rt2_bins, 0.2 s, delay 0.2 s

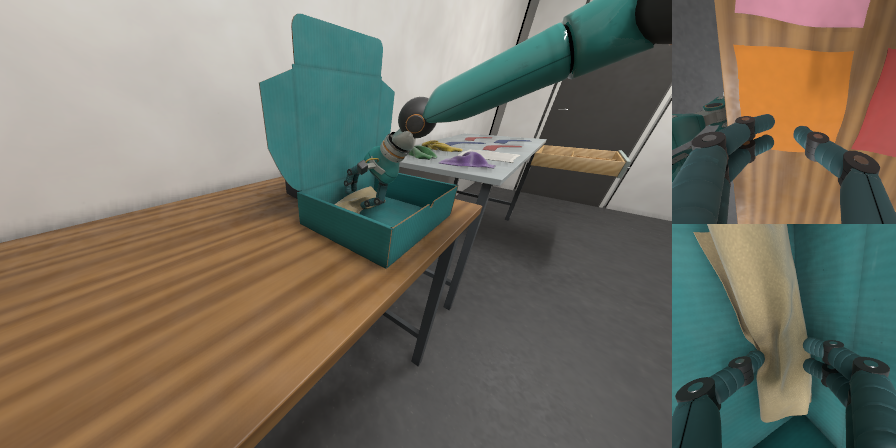R 523 -515 853, 57 0 -82, 82 -3 57, 38, tips 0 -28 145, 12 27 147, -12 27 147. L 420 280 949, -1 1 -100, 100 0 -1, 19, tips 0 18 145, 12 -17 147, -12 -17 146. Base. Head -46 28. Camera 171 -66 1067, 61 -63 -47, -72 -70 0

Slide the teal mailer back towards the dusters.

0 123 132 136 129 136 128 177 128 128 128 128 128 128 128 128 128 128 128 128 128 128 128 218 128 128 128 128 128 128 128 128 128 128 128 128 128 128
